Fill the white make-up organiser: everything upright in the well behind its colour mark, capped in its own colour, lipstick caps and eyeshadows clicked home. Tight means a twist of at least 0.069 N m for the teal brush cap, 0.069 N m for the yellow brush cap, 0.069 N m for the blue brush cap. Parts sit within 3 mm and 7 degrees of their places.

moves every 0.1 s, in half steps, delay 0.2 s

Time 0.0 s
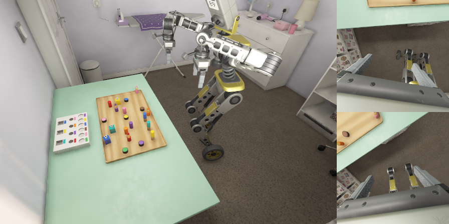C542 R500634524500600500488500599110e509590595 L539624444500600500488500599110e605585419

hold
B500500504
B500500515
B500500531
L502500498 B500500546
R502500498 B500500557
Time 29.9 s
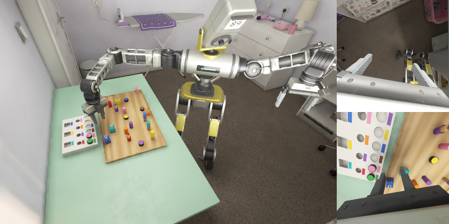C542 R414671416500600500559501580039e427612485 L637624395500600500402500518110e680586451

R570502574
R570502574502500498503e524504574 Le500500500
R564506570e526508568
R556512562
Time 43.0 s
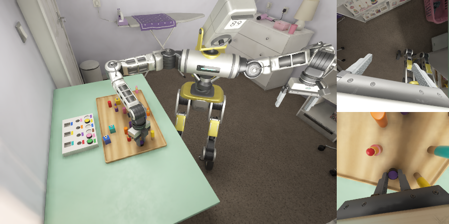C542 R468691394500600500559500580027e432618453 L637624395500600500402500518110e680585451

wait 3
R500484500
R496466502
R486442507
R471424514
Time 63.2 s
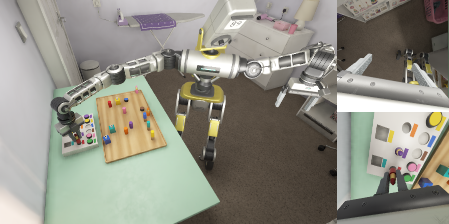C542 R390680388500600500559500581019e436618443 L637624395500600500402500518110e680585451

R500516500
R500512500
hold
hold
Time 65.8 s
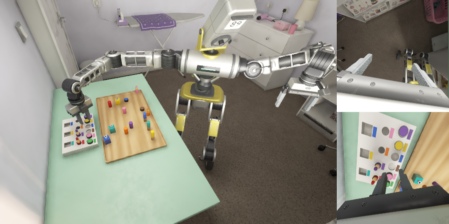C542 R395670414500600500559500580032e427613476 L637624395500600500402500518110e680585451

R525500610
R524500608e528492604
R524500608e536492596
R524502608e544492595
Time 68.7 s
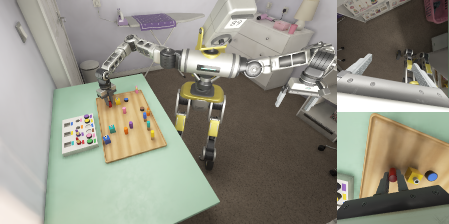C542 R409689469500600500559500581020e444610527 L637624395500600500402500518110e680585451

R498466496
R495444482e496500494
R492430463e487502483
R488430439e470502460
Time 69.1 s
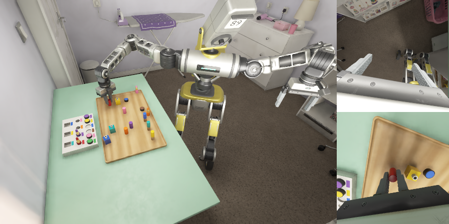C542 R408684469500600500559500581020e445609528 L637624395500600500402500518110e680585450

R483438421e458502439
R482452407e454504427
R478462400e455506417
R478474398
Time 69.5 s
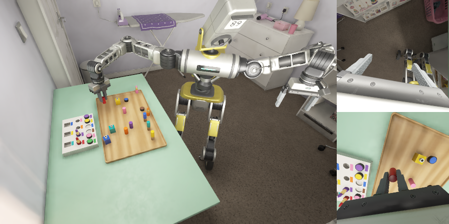C542 R405670455500600500559500581020e439610521 L637623395500600500402500518110e680585451

R476484396
R478492396
R478496394
R476500394
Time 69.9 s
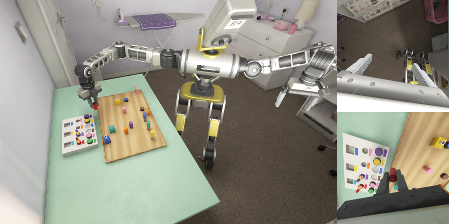C542 R400665433500600500559500580020e430611501 L637624395500600500402500518110e680585451

R476500394
R476500394
R476500396
R480504407
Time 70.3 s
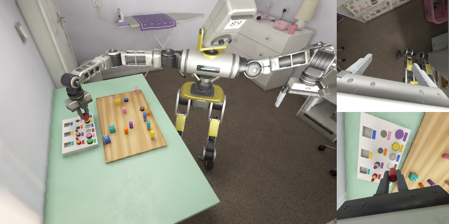C542 R395664410501600500559499580020e427612477 L637624395500600500402500518110e680585451

R481506419
R484514441
R490524467
R495522490
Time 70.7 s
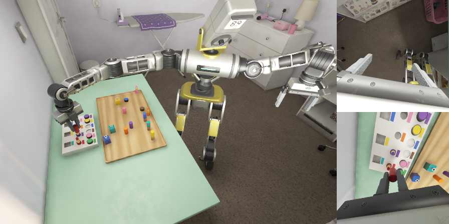C542 R391665391501600500559499581020e432613452 L637624395500600500402500518110e680585451

R496510498
R498502500
hold
hold
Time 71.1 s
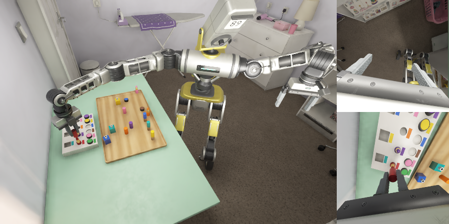C542 R390669388500600500559500581020e435614444 L637624395500600500402500518110e680585451

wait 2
R500506500
R498512500
R498518500
R500520500
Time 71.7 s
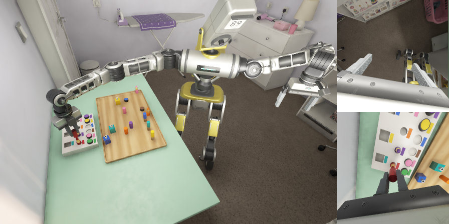C542 R390669388500600500559500581020e435615445 L637624395500600500402500518110e680585451

R500524500
R500526500
R500528500
R500528500
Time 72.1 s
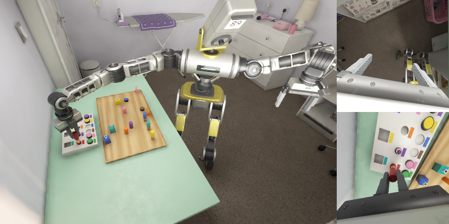C542 R390674388500600500559500581020e436616444 L637624395500600500402500518110e680585451

R500520500
R500514500
R500506500
hold
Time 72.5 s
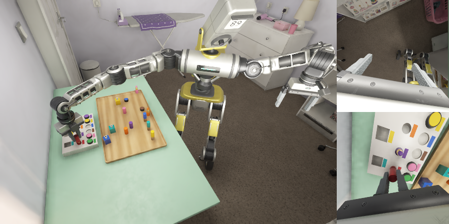C542 R390679388500600500559500581020e436619443 L637624395500600500402500518110e680585451

hold
R500514500
R500524500
R500538500
R500550500
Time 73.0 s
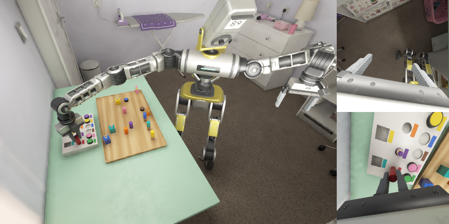C542 R390680388500600500559500581020e436619443 L637624395500600500402500518110e680585451

R500550500
hold
hold
R498522502
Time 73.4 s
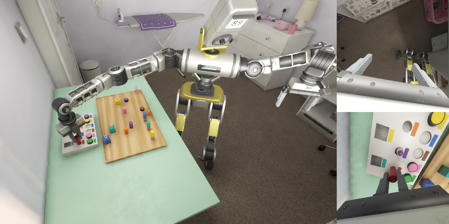C542 R390681388499600499559501580021e437620442 L637624396500600500402500518110e680585451

R498500502
R498488502
R498480502
R498482502
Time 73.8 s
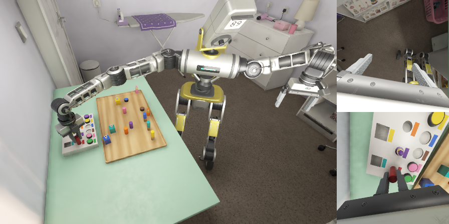C542 R390681388500600500559500581020e437620443 L636624395500600500402500518110e680586451

hold
hold
hold
R498508502
R498516502
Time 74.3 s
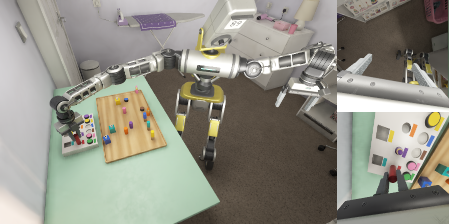C542 R390678388500600500559500581020e436618443 L637623395500600500402500518110e680585451

R498518502
R498512502502500500510
R498506502502500500509
hold
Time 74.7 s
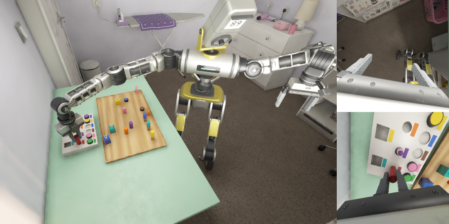C542 R390680388500600499559500581020e436619443 L637624395500600500402500518110e680585451

hold
hold
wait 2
R502484500
R502466500
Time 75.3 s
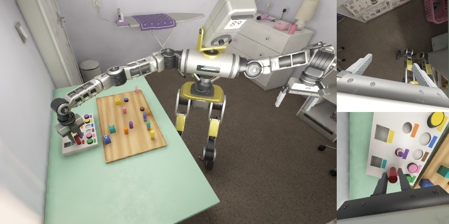C542 R390681388500600500559499581029e437620442 L637624395500600500402500518110e680585451

R506440504500502500500
R515428509500504500500
R535446520500508500500e468474566
R552476531500508500500
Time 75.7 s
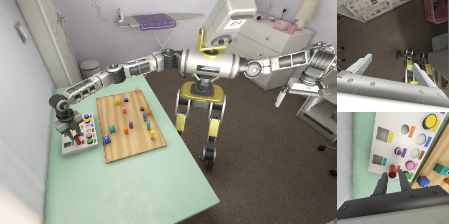C542 R390674389500600500559500580029e435617445 L637624395500600500402500518110e680585451

R562494540500510500503
R575498547500512498500
R589500553500514498500
R595500558500514498500
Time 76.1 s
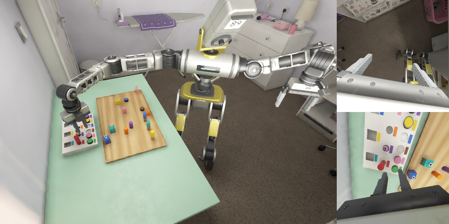C542 R400666394499600500564500577032e429613461 L637624395500600500402500518110e680585451

R595500558500514498500
R595502558500516498500
R595504556500516498500
R595504556502514498500
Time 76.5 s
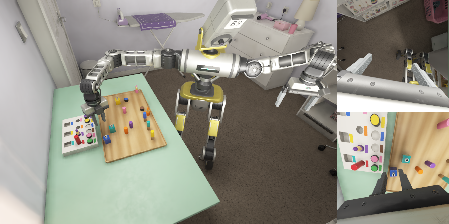C542 R420666406500600500572501570032e427613478 L637624395500600500402500518110e680585451

R593508556502514498503
R585522551500514498500
R574536543500514498500
R547540525500510498500
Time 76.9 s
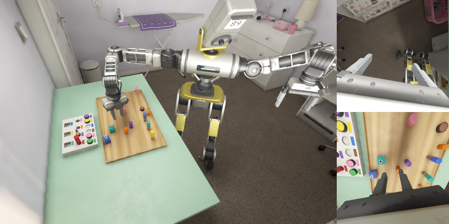C542 R440667418499600500579500562032e427612489 L637624395500600500402500518110e680585451

R519536511500506498503
R504522502
hold
hold
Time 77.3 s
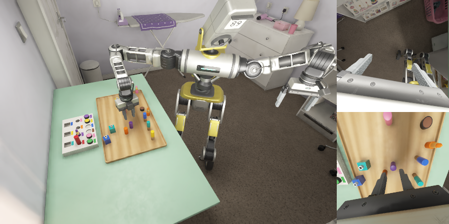C542 R450674424500600500583500555035e428612492 L637624395500600500402500518110e680585451

R500500500
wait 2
R500512500
R500526500
R500546500
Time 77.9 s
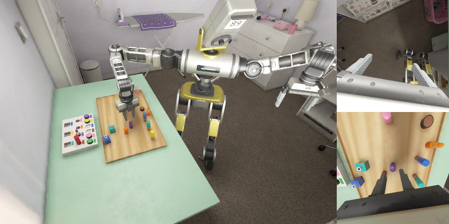C542 R450675424501600500583500555035e428612492 L637624395500600500402500518110e680585451

R500558500
R500552500
R500534500
R500516500
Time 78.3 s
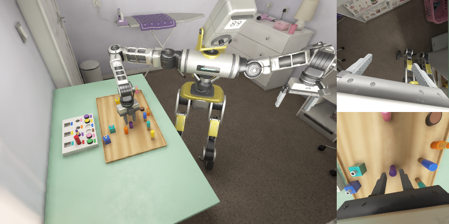C542 R450684424501600500583500555035e427612491 L637624395500600500402500518110e680585451

hold
hold
R500500500500500502465
hold
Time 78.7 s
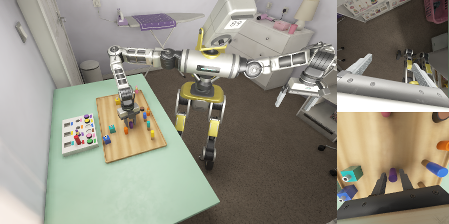C542 R450689424501600500583500555035e427613489 L637624395500600500402500518110e680585451

hold
hold
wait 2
R500486500
R496468498
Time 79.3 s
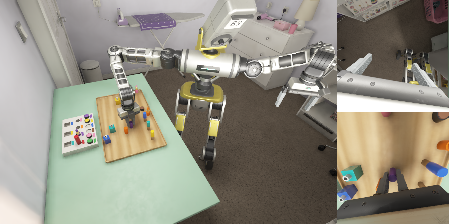C542 R450689424500600500583500555020e427613489 L637624395500600500402500518110e680585451

R484442493
R469426490
R447426483
R427434476
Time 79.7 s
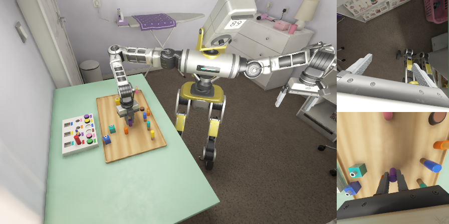C542 R449682423500600500583500555020e427612491 L637624395500600500402500518110e680585451

R414448469
R408462466
R404478466
R400486464
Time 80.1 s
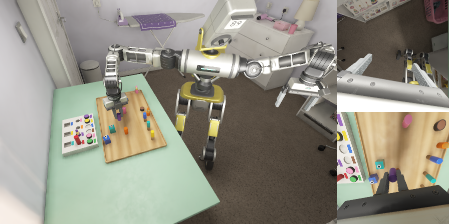C542 R434668419500600500583500555020e427611491 L637624395500600500402500518110e680585451

R398494464
R398500464e499500444 Le500500500
R398502464
R398500464
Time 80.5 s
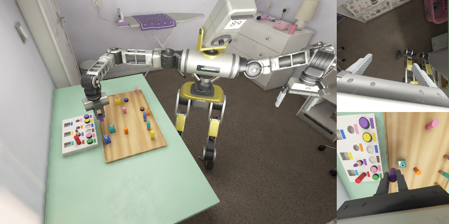C542 R413664411501600500583500555020e427613482 L637624395500600500402500518110e680585451

R408506466
R418510469
R443518479
R471526490
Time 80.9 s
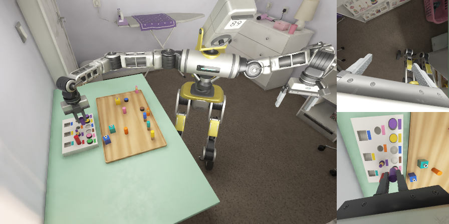C542 R392664404501600500583499555020e428613467 L637624395500600500402500518110e680585451

R488522497
hold
hold
hold
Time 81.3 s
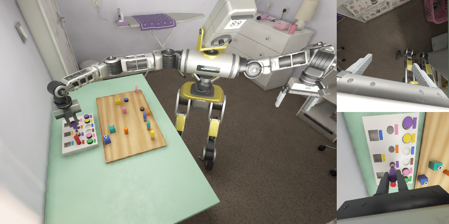C542 R384669402500600500583500555020e430614458 L637624395500600500402500518110e680585451

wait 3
R498508500
R498514500
R500518500
R500518500
